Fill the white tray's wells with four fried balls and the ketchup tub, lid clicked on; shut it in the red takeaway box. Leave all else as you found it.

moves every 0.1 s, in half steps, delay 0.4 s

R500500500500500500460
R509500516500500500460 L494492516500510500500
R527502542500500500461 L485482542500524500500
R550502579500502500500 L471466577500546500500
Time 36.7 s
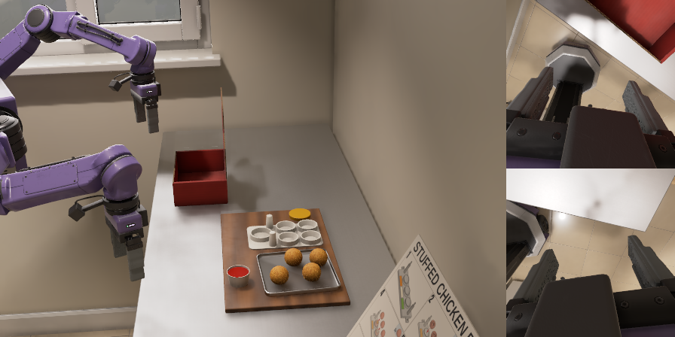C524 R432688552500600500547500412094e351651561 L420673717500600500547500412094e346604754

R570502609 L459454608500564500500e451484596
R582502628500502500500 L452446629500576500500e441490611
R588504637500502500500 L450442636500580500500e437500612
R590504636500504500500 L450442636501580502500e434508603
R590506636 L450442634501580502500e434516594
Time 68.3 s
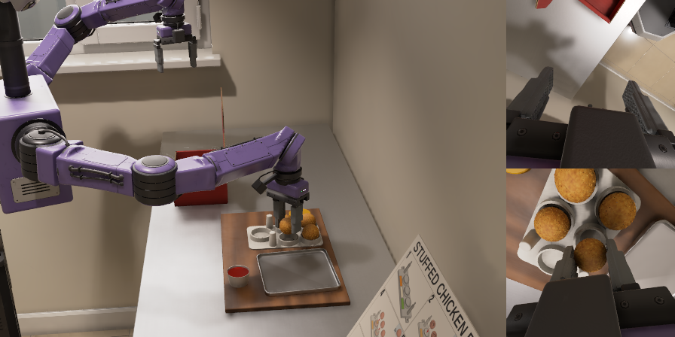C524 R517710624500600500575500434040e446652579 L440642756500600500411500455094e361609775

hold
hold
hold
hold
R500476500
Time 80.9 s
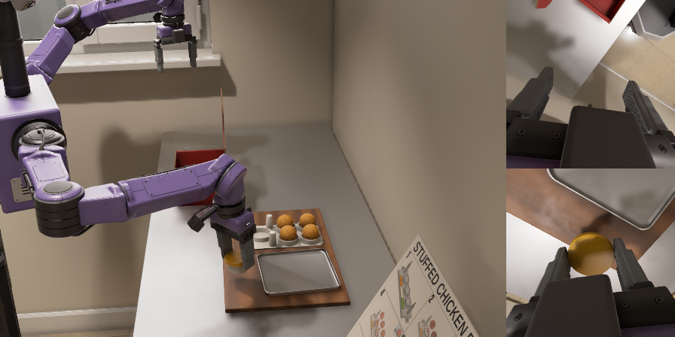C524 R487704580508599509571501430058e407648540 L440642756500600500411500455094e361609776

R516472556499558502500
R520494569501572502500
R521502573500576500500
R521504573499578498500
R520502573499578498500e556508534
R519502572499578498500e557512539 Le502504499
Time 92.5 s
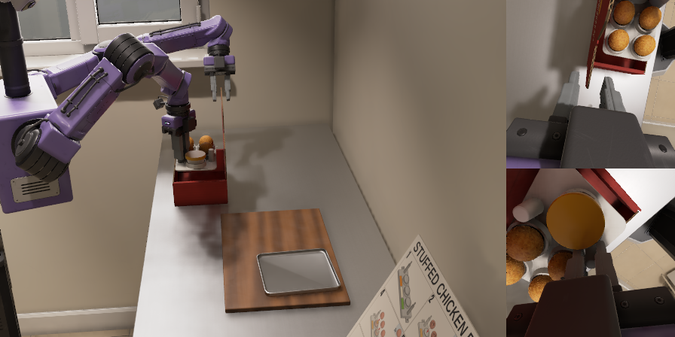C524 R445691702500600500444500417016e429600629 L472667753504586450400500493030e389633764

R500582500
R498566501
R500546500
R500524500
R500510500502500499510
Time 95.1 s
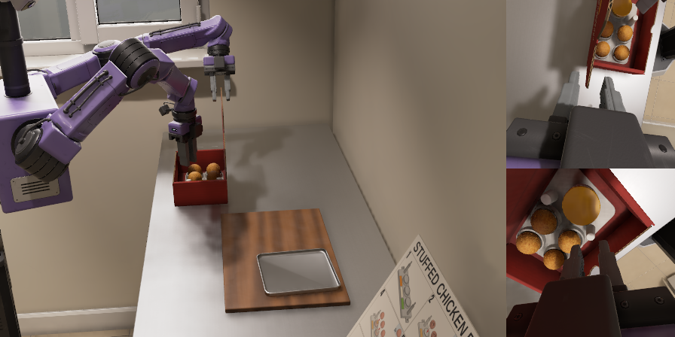C524 R450690701502600502451502413023e431599624 L472666753504586450400500493030e389633764

R511464445503422491500e514518413
R511464447503422491500e513524415
R509464447503424491500e511528417
R511464447504424493500e509532418
R509464445504424493500e506534421
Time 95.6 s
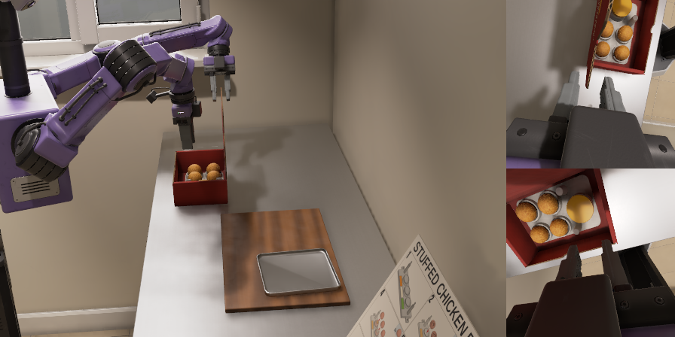C524 R452677690505600507505507400030e433600605 L472667753504586450400500493030e389633764

R509464447504422493500e503538426
R511466447503422491500e501540433
R517468451503422491500e500540442
R532474466503424491500e505538461
R549482483503424491500e514536485
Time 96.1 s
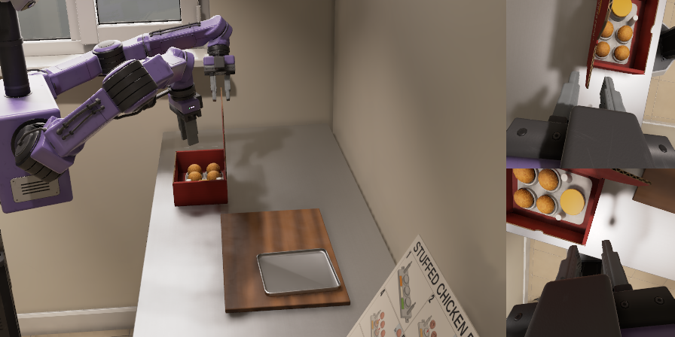C524 R454669678506599514560508421030e435607587 L472666753504586450400500493030e389633764

R577492507503424491500e530536516
R597502524504426493500e537534541
R594508531502436493500e538530551
R577510527503452495500
R545506518501472496500
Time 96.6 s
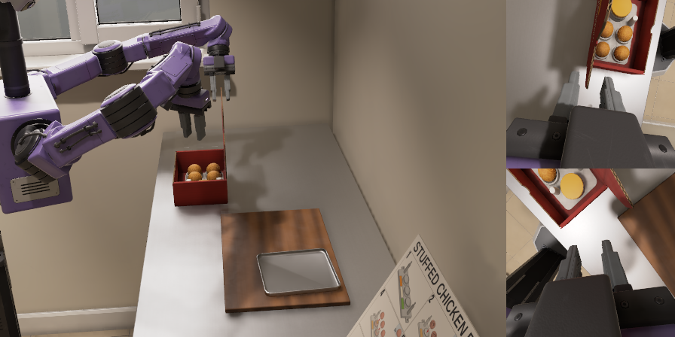C524 R461663670503598520595504468030e438615579 L472666752504587450400500493030e389633764

hold
hold
hold
hold
R499520502 L501520502
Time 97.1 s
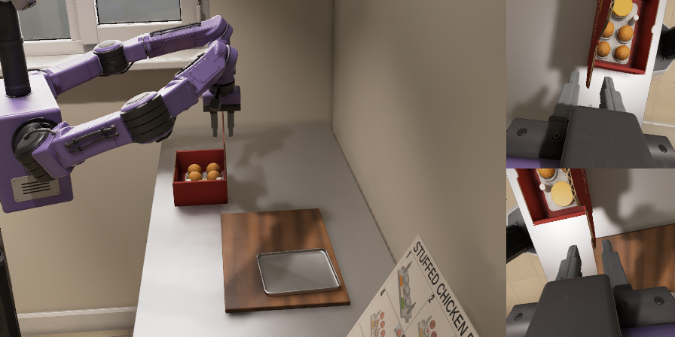C524 R478664675497597522600501507030e443620588 L472667753504587450400500493030e389633765

R497540505 L501542502
R497560503 L499560502
R499562502 L499564502
R500560500 L501560502
R500550500e507526494 L500552500
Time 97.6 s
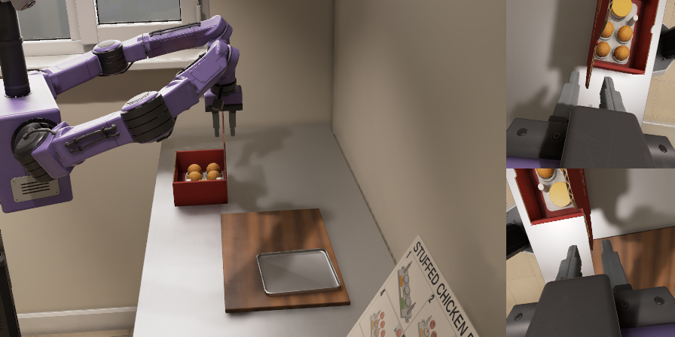C524 R478666676498598522600500507030e444621588 L472668753504587450400500493030e388634765

R499534498 L500534500
hold
hold
R498500501502500499470 L498498501500502500470
hold
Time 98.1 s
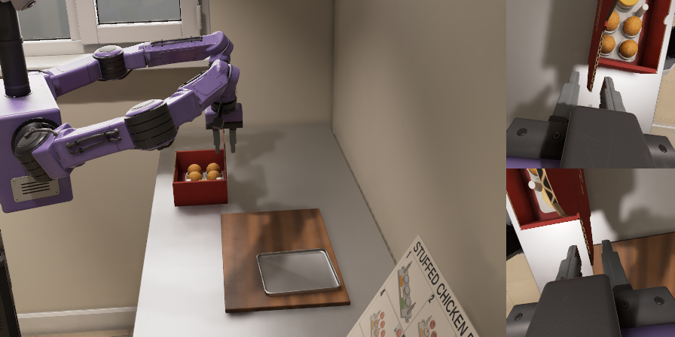C524 R477678676498598522600500507030e445626587 L472681753504586450400500493030e387640768

hold
hold
hold
hold
R496500499500512500500 L496500499500488500500
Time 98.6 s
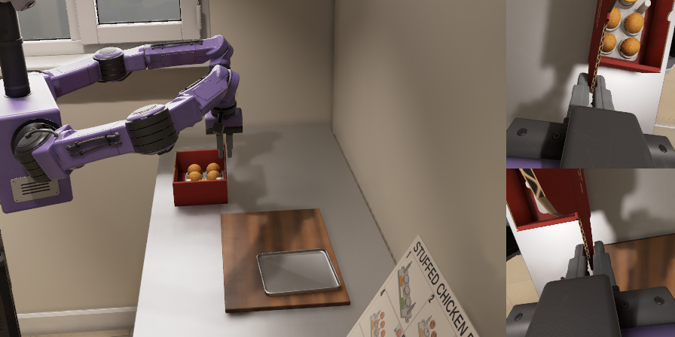C524 R477679676498597523600500507006e445626586 L472682753503586450400500494006e387640768

R490500501500524500500 L491500497500476500500e462498540
R482500501500540500500 L482500495500458500500e440496564
R476500503500552500500 L475500493500448500500e424494568
R474500505498562501500 L472500490500438500500e415488567
R472500510498570501500 L471500486500432500500e414482556
R473500514500572500500 L472500481500430500500e421478544
R472500517500572500500 L473500479500430500500e432474532
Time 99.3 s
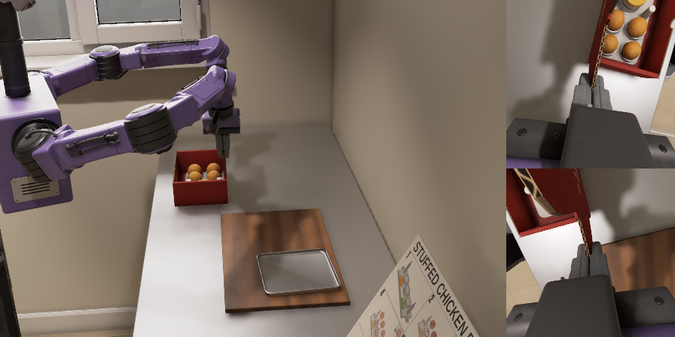C524 R475679676502597523600500492006e444624585 L470682753511587451403500477006e378639777

R475500520501572502500 L476500476498430501500e446474522
R476500524501572502500 L479498473498428501500e458468512
R479500527501572502500 L483498470498428501500e470466505
R481500528500572500500 L485500469500428500500e484462496
R486500529500572500500 L489500470500430500500e499456488
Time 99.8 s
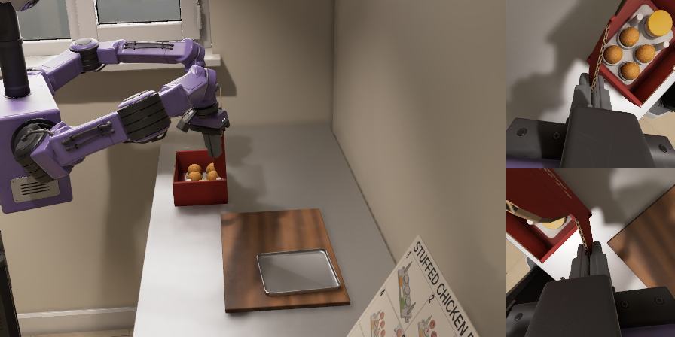C524 R470680678514597518582499443006e441616588 L464682750534587464427501432006e361634786

R488500529501572498500 L491500469499430498500e509452481
R481506528504566486500 L487506470499434488500e504458484
R474512524507558473500 L480514475499440475500e494474493
R466522518508542458500 L472524481498456459500
R462528511508528450500 L467530489500472450500
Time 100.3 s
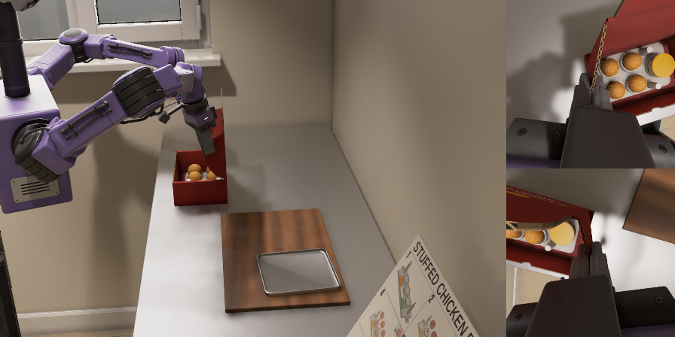C524 R466679683521597509540500408006e438606600 L460682743548586487473500404006e358626785

R462534505507514446500e440450572 L469536494501486446500
R465536502505508446500e439460583 L474538495501494446500
R471536500505504453500 L480536497500498452500
R479532500503502462500 L485530498501500460500
R487520500503500476500 L492520500501500477500
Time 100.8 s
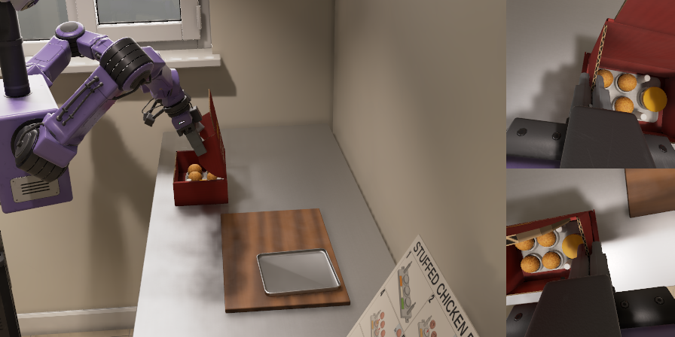C524 R459683687547588503505501400006e427593614 L455686739570571507510500400006e353627788

hold
hold
hold
hold
hold
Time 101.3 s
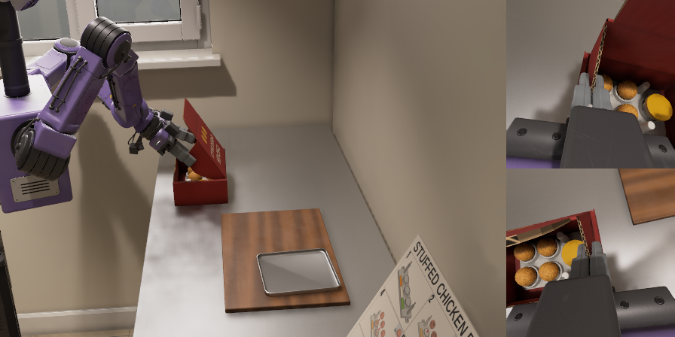C524 R454689687572569504503503400006e417589628 L450692738589545508511497401006e348639792

R500502500500500500524
hold
hold
hold
R498500501499500502500
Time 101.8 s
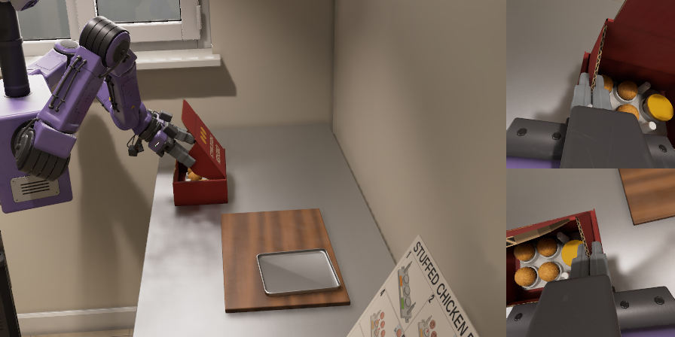C524 R454689687572569505503503400007e417589628 L451692738589546508511497401006e348639792

R479506500499500511500
R458510498498498521500
R451494483498486528500e521498436
R460468464493472527500e526496384
R482430439491452519500e525502317
R498406423487438514500e518524278
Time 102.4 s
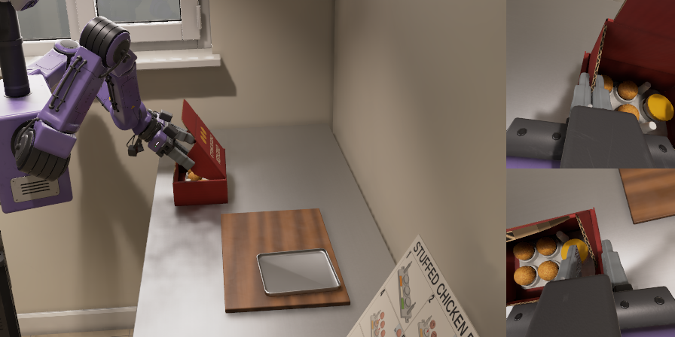C524 R452690687570572504503503400030e417589627 L451692738588546508511497401006e348638791

R511398430488428510500
R519406453488426510540
R531420491488426508540
R538432522486426508540e529562443
R542442542486426508500e540548488
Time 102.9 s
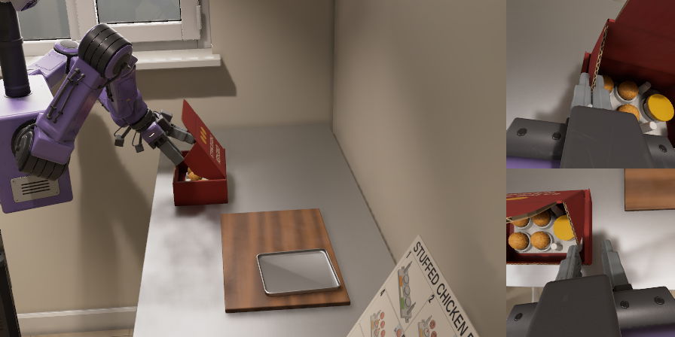C524 R446679677554583517532499405030e422592590 L451692738589546508511497401006e348639792

R543446546486426508500e543538512
R542448552488426510500e543526533
R539454562488426510500e546518557
R532472593490432507500e550512594
R524492624492440507500e552510627
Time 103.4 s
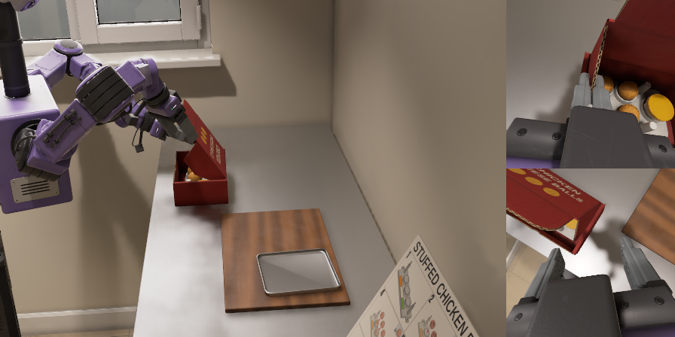C524 R453662677533588534578495438075e429605576 L451692738589546508510497401006e348639791

R516512645493450504500e547514651
R510520647495456504500e535522654
R506520626497466503500e521526634
R505516594499474502500
R503508553500486500500
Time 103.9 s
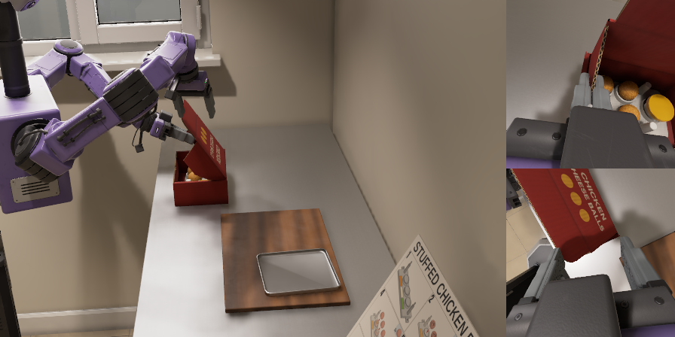C524 R460655696507593537599498485075e439608598 L451692738589546508511497401006e348639791

R502504522
hold
hold
R502500499
R500502500
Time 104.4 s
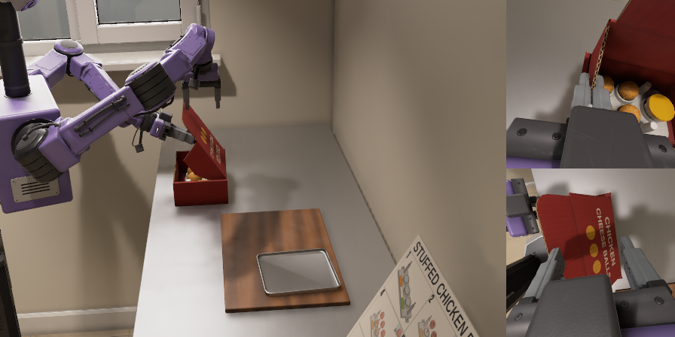C524 R461659718497594534600501507075e442613618 L451692738589546508510497401006e348639791

R487514498500502500500
R474530495
R465546494
R463556496498502501500
R470564496e508512493
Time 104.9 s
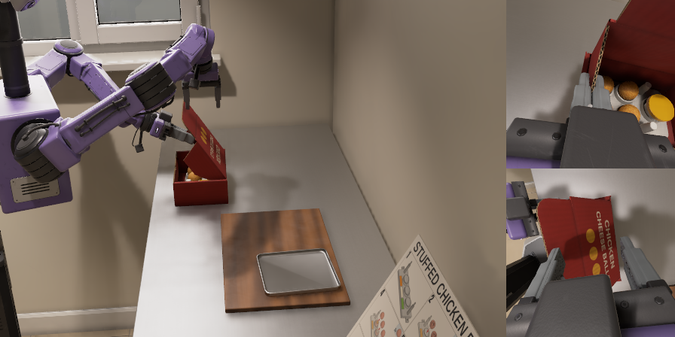C524 R461659719498594535600500507075e441612618 L451692738589546508511497401006e348639791

R476568497498500499500e510516497
R489566497e512522499
R498566499
R510562499
R517560501
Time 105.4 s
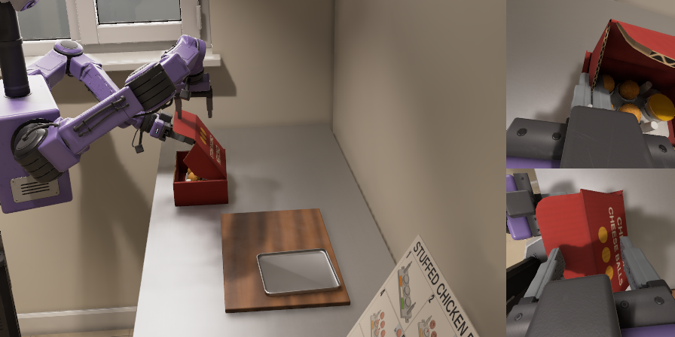C524 R454669718498594534600500505075e443614616 L451693738589546508510497401006e348639792

R523556500
R523552500 L499498498499498498524
R518538499
hold
hold
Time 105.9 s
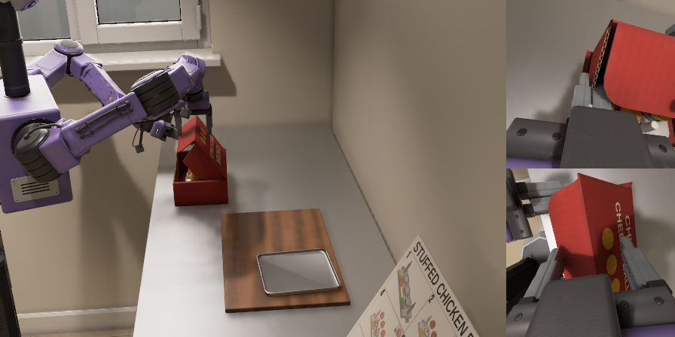C524 R455681718498594534600500506076e445618617 L451693738588546508511497401006e349639791

L500502500501502502500
R500508500501500502497 L485506498499502511500
R500508500501500502496 L468510499498502521500
L461512516497502526500
L464508540499502523530
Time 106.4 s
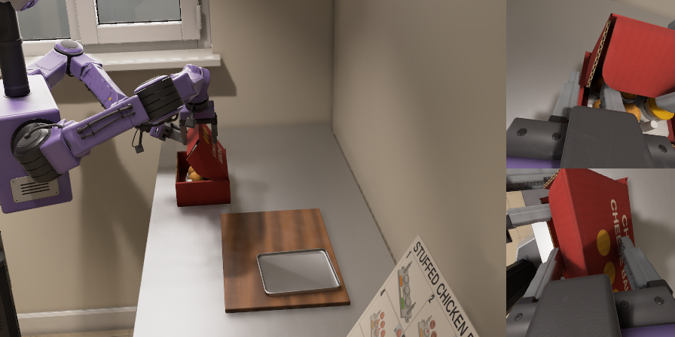C524 R457686718499594534600499506076e445620617 L451692738589545509511497401030e349639791

L476500574
R498508499498500501500 L485492598
R489516499498500494500 L495488597
R481526499499500488503e498494501 L498490578
R475534499501500481500e495488504 L498494544
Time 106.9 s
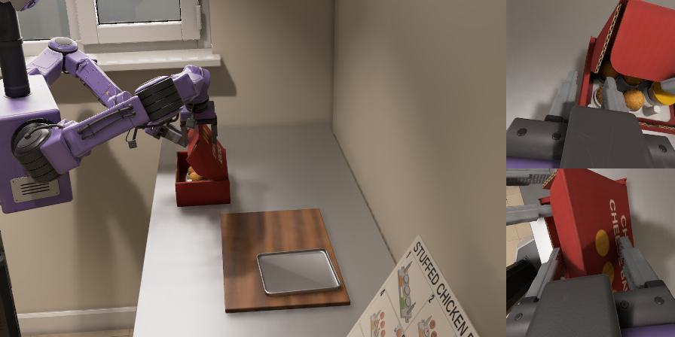C524 R457686718499594535600499506073e446620617 L444694741581558507510498401060e339637793

R477536499500500479500e492484507
R479540498500500477497e487478512
R479542498500500479500e488482516
R479542500e494494514
R481538499500502500500
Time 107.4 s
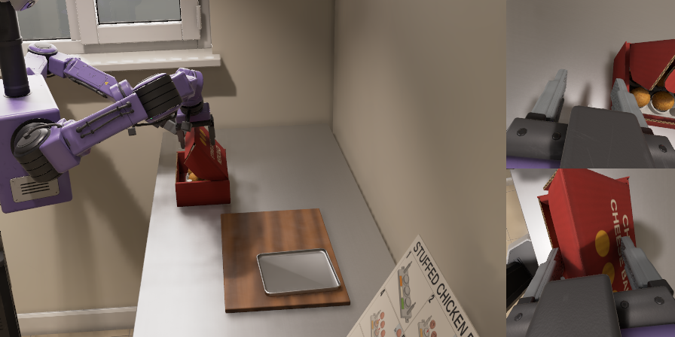C524 R455689718508593535599489506077e444617617 L442692758581559506510497400060e326640793

R487528500 L502502499
hold
hold
hold
hold
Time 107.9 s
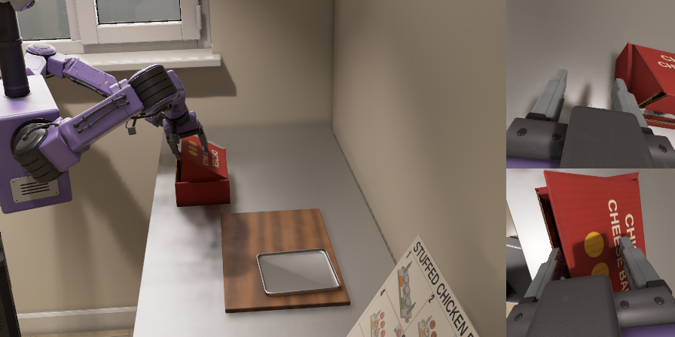C524 R450696717520591536597477505075e442615620 L442692758581559506510498401060e326641793

R489512499498498515513
R481518499498498528517
R479528500498500536500
R485532500498500536500
R489526499499500525500
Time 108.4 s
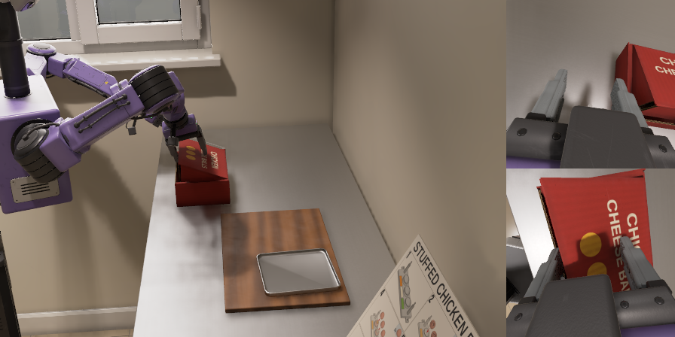C524 R450697717518592536598479505080e443615620 L442692758581559506510497401060e326641793

hold
hold
hold
R498480499 L500500500500500500534
R497452497e497486488
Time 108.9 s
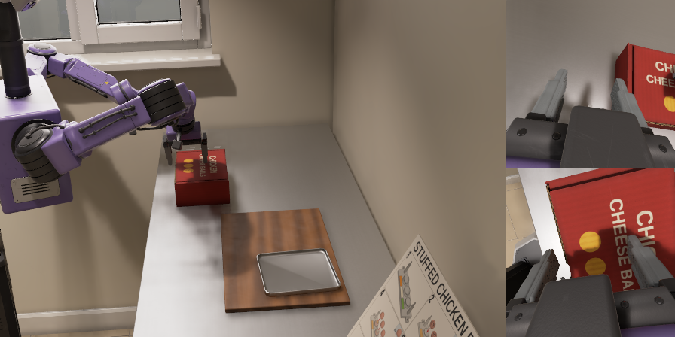C524 R447701717499594535600499506092e446623619 L443692758581559506510497401060e326641793

R493414483e491466469
R484394465e485454450
R473388443e480446431
R466396429e477452421
R470418432e479464427
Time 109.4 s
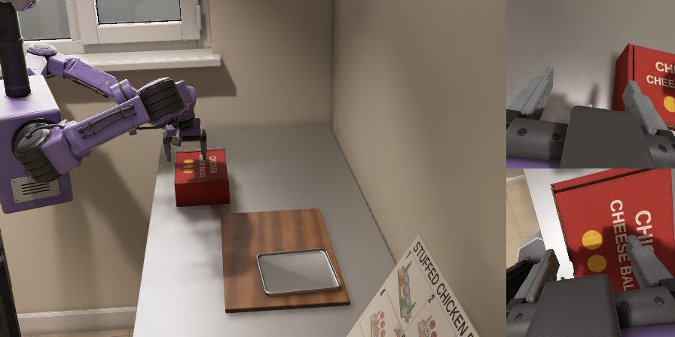C524 R446694717498594534600500506092e446620617 L443692758581559506510497401094e326640793

R478440446
R487468470
R494486487
hold
hold
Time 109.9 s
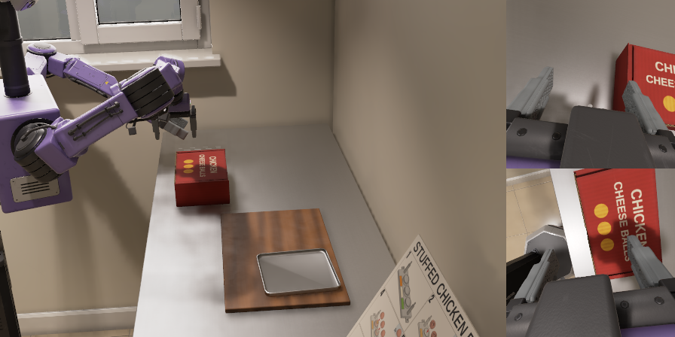C524 R441674703499594535600499506092e441611601 L443692758581559506510497401094e326640793

hold
hold
hold
hold
hold
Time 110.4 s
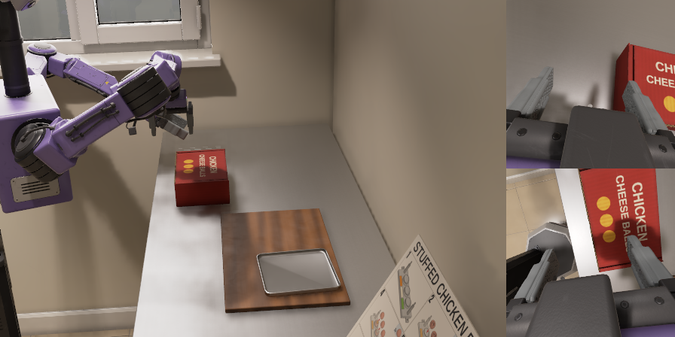C524 R440672702498594534600500506092e441610600 L443692758581559506510497401094e326640793

hold
hold
hold
hold
hold
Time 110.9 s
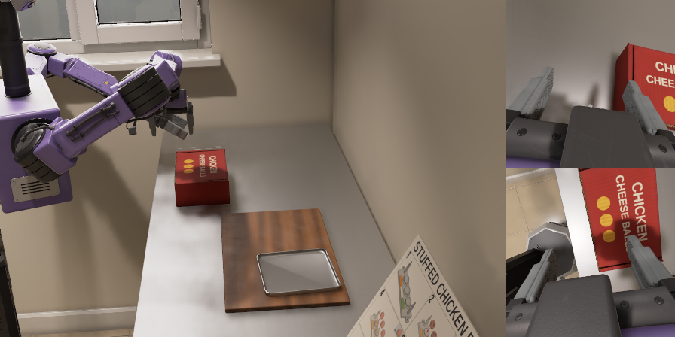C524 R440672702498594534600500506092e441610600 L443692758581559506510497401094e326640793

done
